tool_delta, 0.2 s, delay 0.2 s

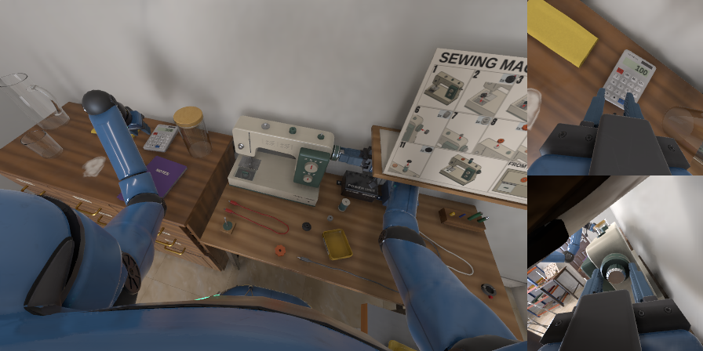R 288 551 494, -96 0 28, 26 37 89, 49. L -471 529 595, -9 87 49, 98 0 18, 36. Base. Camera 757, 0 81 59, 100 0 0

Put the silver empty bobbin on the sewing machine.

R500500495500500500499 B500500500
